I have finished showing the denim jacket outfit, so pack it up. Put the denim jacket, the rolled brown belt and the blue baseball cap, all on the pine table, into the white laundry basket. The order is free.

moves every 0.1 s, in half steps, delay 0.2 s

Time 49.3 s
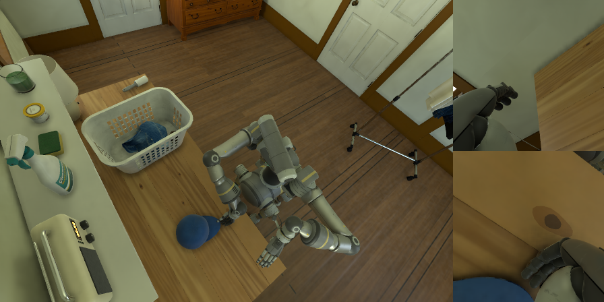C559 R538829321426556462550583526035t513515605i518564606m503561605r489564602l477566592e517748381 L587769277489599487561517577080t513531589i518390589m503389590r489389587l475396572e682749283

R463504482m500507502
R472504488m500508502
Rm500509502
R493504496
Rm500510502
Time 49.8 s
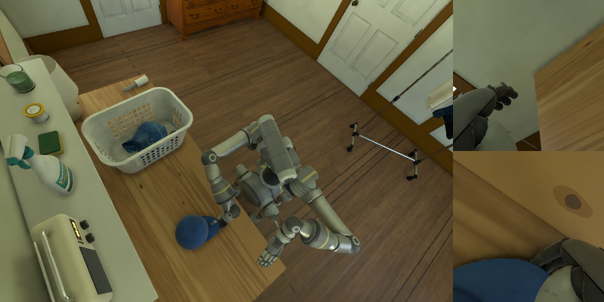C559 R530829317427557462550582526035t513515604i518564606m504560605r489564602l477566592e515752384 L587769277490599487561517577080t513531589i518390589m503389590r489389587l475396572e682749283

Rm500510501
Rt500504500i500496500m499499501r500497500l500497500
R494506499500500502500t500505500i500494500m499496500r500495500l500495500
Rt500505500
R496502499t500505500i500494500m500496500r500495500l500495500
Rt500504500i500494500m500496501r500495500l500495500
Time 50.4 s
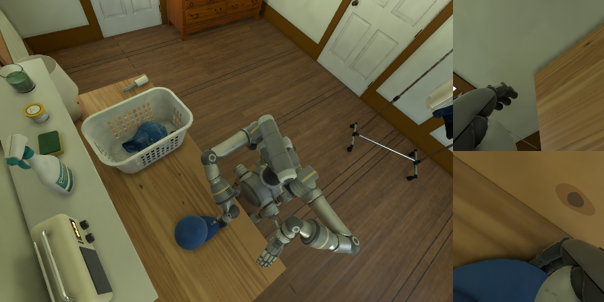C559 R530829317427557462550582526028t513518605i518560606m503556605r489561602l477563592e514752384 L587769277490599487561517577080t513531589i518390589m503389590r489389587l475396572e682749283

Rt500504500i500494500l500495500
Rt500505500i500494500m500495500r500495500l500495500
Ri500494500m500494500r500495500l500494500
Rt500504500i500493500m500494500r500495500l500494500
Rt500505500i500493500m500495500r500495500l500494500
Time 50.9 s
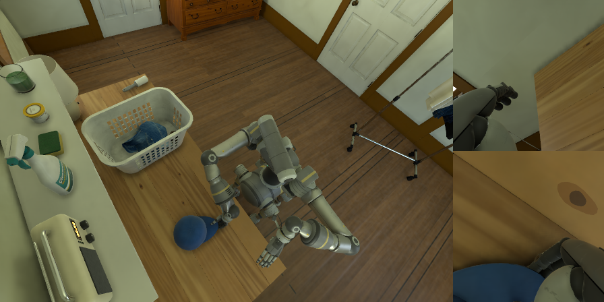C559 R529830317426556462550583526015t513524605i518552606m503551605r489554602l476556592e514752384 L587769277490599487561517577080t513531589i518390589m503389590r489389587l475396572e682749283

Rt500505500i500493500m500494500r500495500l501494500
Rt500509498i500494498m500498499r500494500l501493500
Rt503526488i499485493m501495496r500492500l501493499
Rt506541476i498478488m501492494l501497499
Rt506542471i498479487m501491494r501492497l502496499
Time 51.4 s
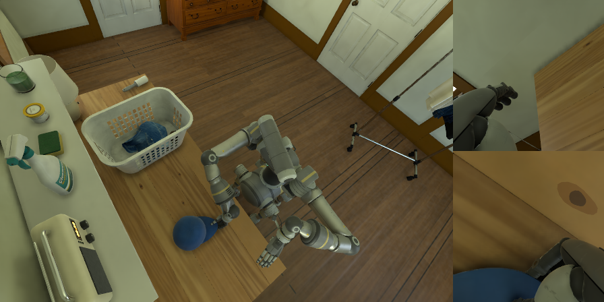C559 R529829317426556462550583525006t513526605i518546606m503543605r489546602l476547592e515752384 L587769277490599487561517577080t513531589i518390589m503389590r489389587l475396572e682749283

Rt506542472i498480489m500491496r502492496
R500486500t506540473r502491496l503495498
R500458500500500500500t506539474r502492496
R498430502
R495406503500500500500e494440519
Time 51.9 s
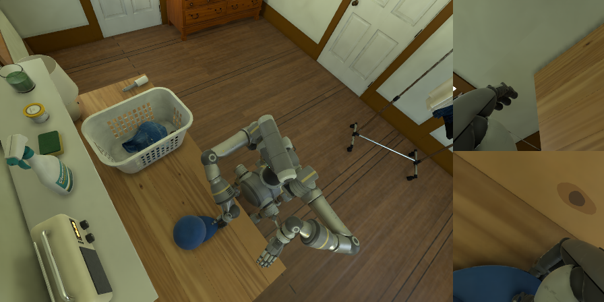C559 R529827316426555462549584526000t514530604i517542604m506540603r489542602l476546592e515751384 L587769277490599487561517577080t513531589i518390589m503389590r489389587l475396572e682749283

R493394505500502502500m498492495r501495498l501500500e496432522
R493392505497502504500t504539474i498479489m498490494r501497498l499501500e497434524
R491394504497500504500e499440526
R491392504i498477488m500491496r500499500e503440525
R490390508499500504500m500492496r499501501
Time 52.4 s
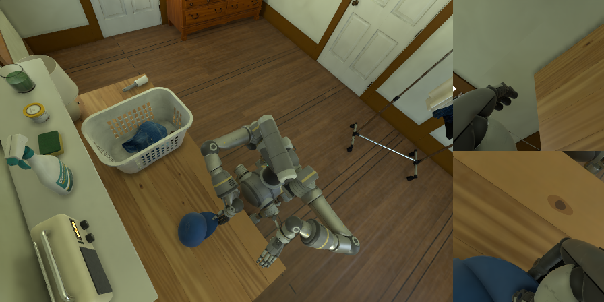C559 R528801318424553461547585524000t515533603i517543605m504539602r491538600l478544591e513736388 L587769277490599487561517577080t513531589i518390589m503389590r489389587l475396572e682750283

R487392514497500505500
R479398522t504540472i498480488
R473400531499498504500i498480489r501498499
R470404539499498506500
R464410548497498505500e495460564
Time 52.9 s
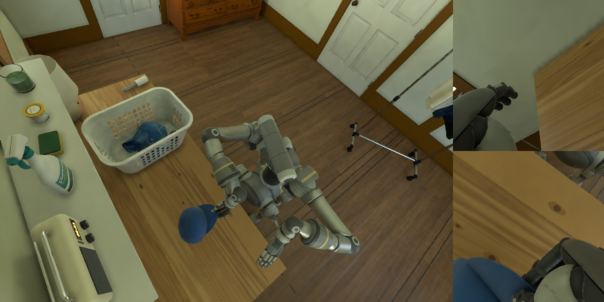C559 R523772322423550460544587523000t515531604i517540605m505538603r490538601l477544591e513721398 L587769277490599487561517577080t513531589i518390589m503389590r489389587l475396572e682749283

R458418557497498505500e489472575
R454426564497496505500e480496576
R451434570497496504500e479504581
R446442575499496504500e482506586
R445446579499496506500e492500590
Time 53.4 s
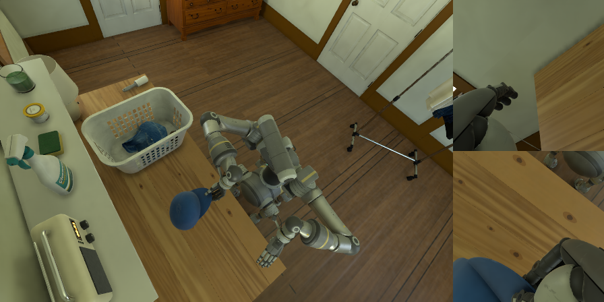C559 R513749336423546456540589522000t515531604i517541605m505538603r491537600l477544591e510714416 L587769277490599487561517577080t513531589i518390589m503389590r489389587l475396572e682749283

R445450579497496505500
R447452581497496504500t503540473m500493496
R444456582499496504500
R443456580499496504500e496532577
R444454582497496504500
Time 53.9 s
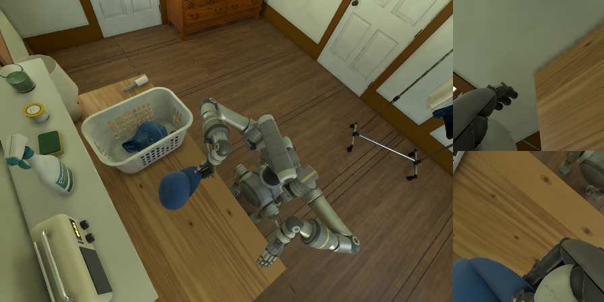C559 R498735358423542452536591522000t515531604i517541605m504538603r491537600l477544591e507715440 L587769277490599487561517577080t513531589i518390589m503389590r489389587l475396572e682749283

R442458582497496504500
R440462584499496506500
R438466583499494504500t503540473m501494497
R438470585499494504500
R438476585497496504500
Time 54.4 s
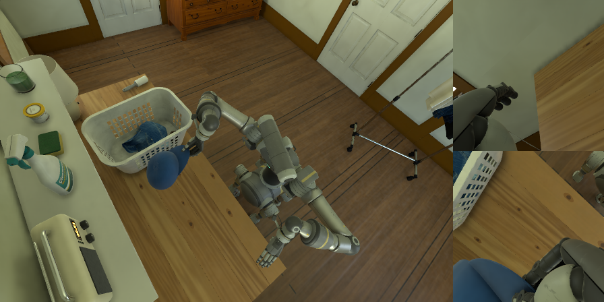C559 R481724380424539448532592522000t514531604i517541605m503538602r491537600l477544591e508722460 L587769277490599487561517577080t513531589i518390589m503389590r489389587l475396572e682749283

R436482585498496502500
R434488584500496502500
R433494586500496502500
R431496586500494502500
R431498586
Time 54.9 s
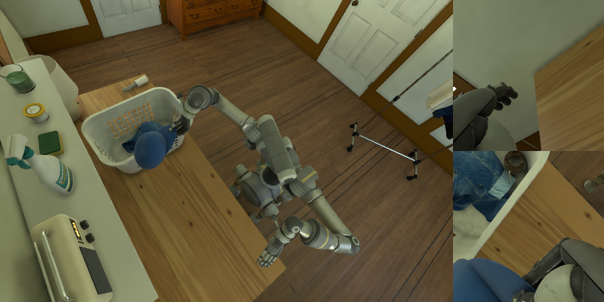C559 R464718403426537444530593523000t514532604i517541605m504538603r491538600l477544591e511729473 L587769277490599487561517577080t513531589i518390589m503389590r489389587l475396572e682749283

R432502584500496502500
R432504584500494500500
R432502584500494500500
R432502584500496502500
R432504584500496502500
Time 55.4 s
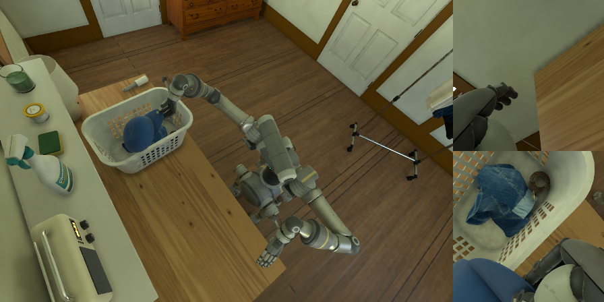C559 R445719426430537440529593524000t514532604i517541605m504538603r491538600l477544591e514734479 L587769277490599487561517577080t513531589i518390589m503389590r489389587l475396572e682749283

R430504584500496502500t502540473i498480489r500498498
R435502577500496502500
R448500563500496502500
R457498552
R464498544502498502500
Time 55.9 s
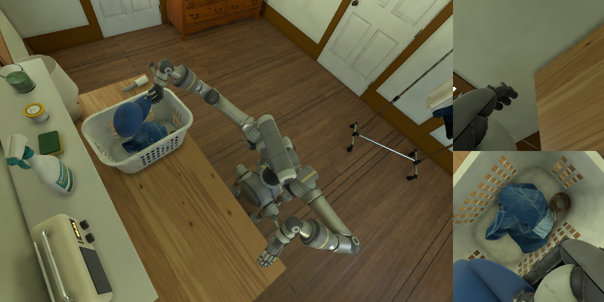C559 R427720448432537436527593525000t514531604i518541605m504538603r491538600l477544591e512731474 L587769277490599487561517577080t513531589i518390589m503389590r489389587l475396572e682749283

R481500525i498481489r500498499
hold
hold
R490538490500502498500
R482580480503502496500
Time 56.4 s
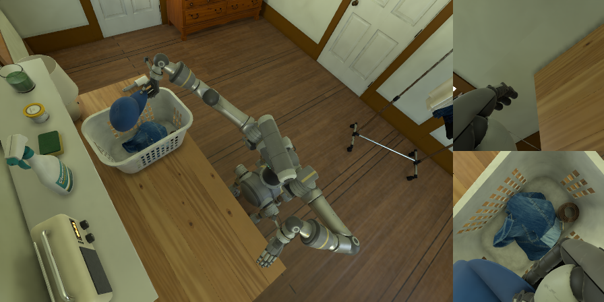C559 R421720455433537436526593526000t514531604i517541605m504538603r490538600l477544591e510723466 L587769277490599487561517577080t513531589i518390589m503389590r489389587l475396572e682749283

R476600477503500495500
R478596477503500495500
R482592476503500496500e498540518
R482596478503500496500e497538514
R482598480503500495500e495534505
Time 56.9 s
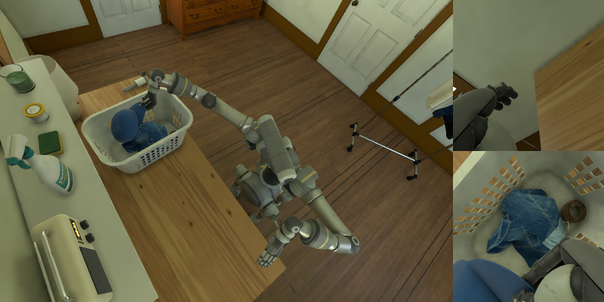C559 R416741449434542438530591529000t514531604i517541605m504538603r490538600l477544591e508735470 L587769277490599487561517577080t513531589i518390589m503389590r489389587l475396572e682749283

R483598482505500495500
R485596485505500497500
R486598487503500496500
R490598490503500495500
R491594492505500495500
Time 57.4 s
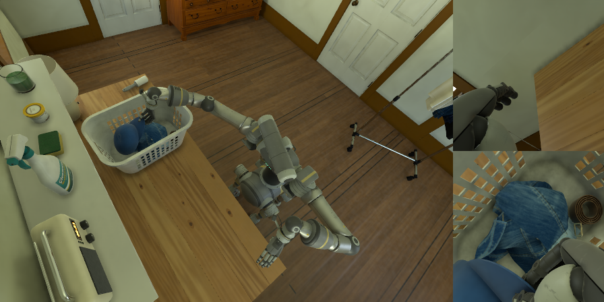C559 R411768444436547439534588532000t514531604i517541605m504538603r490538600l477544591e508745472 L587769277490599487561517577080t513531589i518390589m503389590r489389587l475396572e682749283

R495576495
R498556498503498496500
R502544502503500496500t501540473i498482490r501497499
R500540500503500496500
R500526500
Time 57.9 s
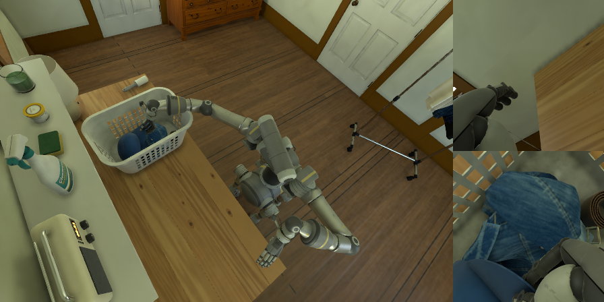C559 R410789443438552441537586536000t514531604i517541605m504538603r490538600l477544591e506752470 L587769277490599487561517577080t513531589i518390589m503389590r489389587l475396572e682749283

hold
hold
hold
Ri498483491r501496497
hold
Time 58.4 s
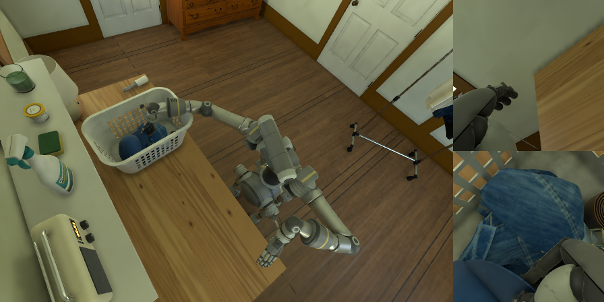C559 R410794443439553441538585536000t513531604i518541605m504538603r490538600l477544591e506754470 L587769277490599487561517577080t513531589i518390589m503389590r489389587l475396572e682749283

hold
Rr500498498
hold
hold
hold
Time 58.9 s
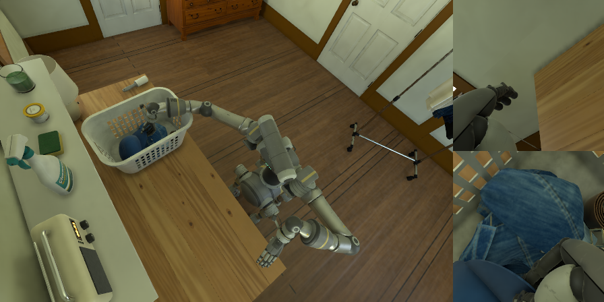C559 R410794443439553441538585536000t513531604i517541605m504539603r491538599l477544591e506754470 L587769277490599487561517577080t513531589i518390589m503389590r489389587l475396572e682749283

hold
R502500502t500528485i499488494m500495497r500498499
Rt499507498i500497499m500499500r500499500
R504500503t500499500i500501500m500501500r500501500
R504500503l500501500
Rt500501499i500502500m500501500r500501500l500502500
R502500502t500501499i500502500m500502500r500501500
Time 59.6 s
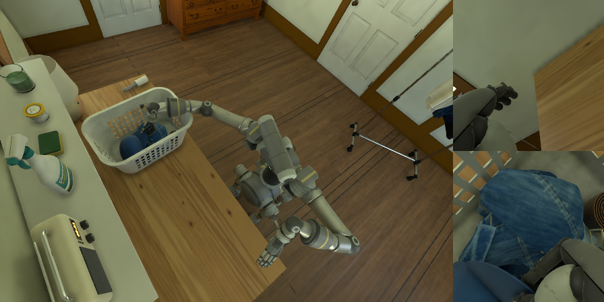C559 R410794443439553441538585536000t513529605i517541605m504539603r491539600l477544591e506754470 L587769277490599487561517577080t513531589i518390589m503389590r489389587l475396572e682749283

R504500503t500498499i500504500m500504500r500504500l500504500
R507498506502500498500t500495499i500509500m500512501r500509501l499507501
R518484514507500493500t500491500i500512501m500515502r500514501l500509501
R532468525513500488500t500490501i500514501m500515502r499515501l500512501
R537450530513500486500t500490501i500513500m500513501r499514501l500511501
